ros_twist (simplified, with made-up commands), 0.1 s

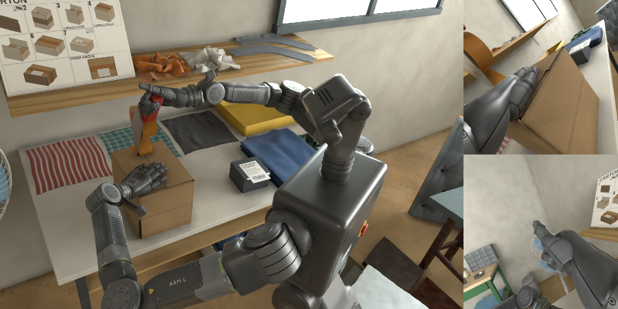R 504 102 1241, -19 92 -33, 86 32 39, 0, tips 67 94 80, 22 43 74, 5 40 70, -11 41 72, -30 55 83. L 511 91 936, 9 -45 -89, -17 87 -46, 28, tips 49 -106 75, 27 -143 96, 4 -153 102, -18 -145 98, -40 -123 85. Base. Camera -166 723 1805, 42 -68 -60, -80 -59 10

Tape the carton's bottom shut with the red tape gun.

right_twist: {linear: {x: -0.042, y: 0.033, z: -0.028}, angular: {x: -0.05, y: -0.11, z: 0.00}}
right_gripper: {position: 0.000}
right_thumb: {thumb_x: 0.000, thumb_y: 0.000, thumb_z: 0.000}
right_index: {index_x: 0.000, index_y: 0.000, index_z: 0.000}
right_middle: {middle_x: 0.000, middle_y: 0.000, middle_z: 0.000}
right_ring: {ring_x: 0.000, ring_y: 0.000, ring_z: 0.000}
right_little: {little_x: 0.000, little_y: 0.000, little_z: 0.000}
left_twist: {linear: {x: 0.000, y: 0.000, z: 0.000}, angular: {x: 0.00, y: 0.00, z: 0.00}}
left_gripper: {position: 0.025}
left_thumb: {thumb_x: 0.000, thumb_y: 0.000, thumb_z: 0.000}
left_index: {index_x: -0.007, index_y: 0.014, index_z: 0.008}
left_middle: {middle_x: 0.000, middle_y: 0.000, middle_z: 0.000}
left_ring: {ring_x: 0.000, ring_y: 0.023, ring_z: 0.014}
left_little: {little_x: 0.000, little_y: 0.000, little_z: 0.000}
cmd_vel: {linear: {x: 0.000, y: 0.000}, angular: {z: 0.00}}
